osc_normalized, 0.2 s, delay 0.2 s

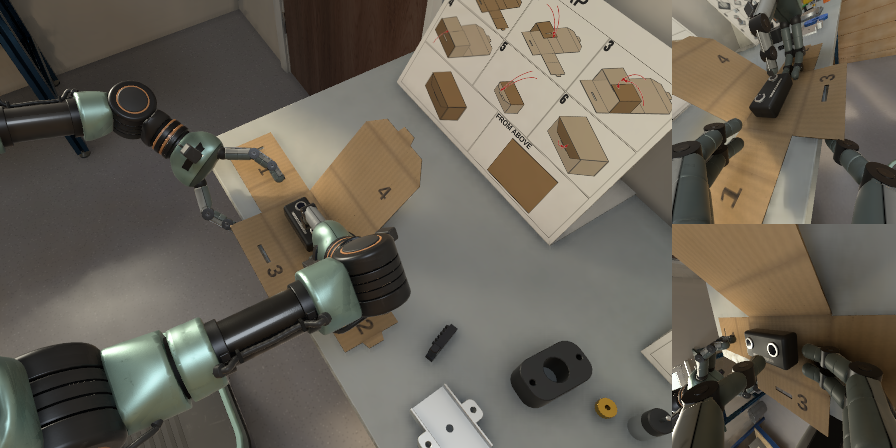R 480 -43 833, 0 67 -74, 0 -74 -67, 39, tips 0 -29 145, 12 28 146, -12 27 146. L 431 78 817, 51 -73 -46, -85 -34 -40, 90, tips 0 54 146, 12 -53 147, -12 -52 147. Base. Camera 340 -396 1500, 23 47 -85, 89 -46 -1

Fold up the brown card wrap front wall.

[0.000, 0.000, 0.000, 0.000, 0.000, 0.000, 0.15, 0.000, 0.000, 0.000, 0.000, 0.000, 0.000, 0.000, 0.000, 0.000, 0.085, 0.005, 0.075, -0.072, 0.158, -0.001, -0.42, 0.000, -0.006, 0.003, 0.000, 0.000, 0.000, 0.000, 0.000, 0.000, 0.000, 0.000, 0.000]
